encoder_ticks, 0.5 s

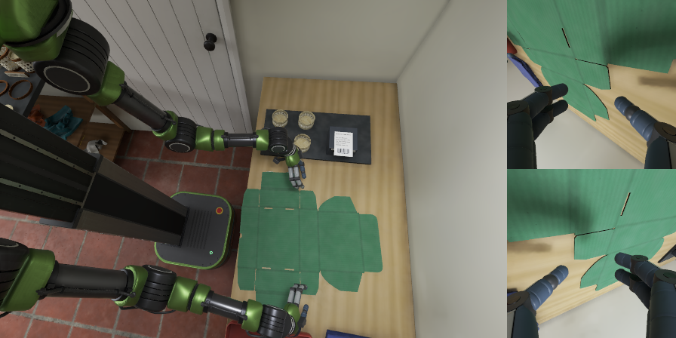R joints 8 19 65 -7 -54 -97, 675 -233 871, 37 51 -78, -30 86 41, 58, tips 0 -38 146, 12 37 146, -12 37 146. L joints 9 10 75 2 -57 -94, 631 207 876, 42 -61 -68, 23 79 -57, 59, tips 0 38 146, 12 -37 147, -12 -37 147. Torso joints 752. Base. Camera 565 -126 1881, -13 33 -93, 99 15 -9
2134,2260,2787,1967,1437,945,58,0,-38,146,12,37,146,-12,37,146,2146,2166,2903,2070,1394,980,59,0,38,146,12,-37,147,-12,-37,147,752,0,0,2048

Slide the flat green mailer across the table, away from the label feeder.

2133,2285,2675,1956,1523,961,59,0,-38,145,12,38,146,-12,38,146,2147,2187,2801,2072,1475,975,59,0,39,145,12,-37,146,-12,-37,146,752,0,0,2048
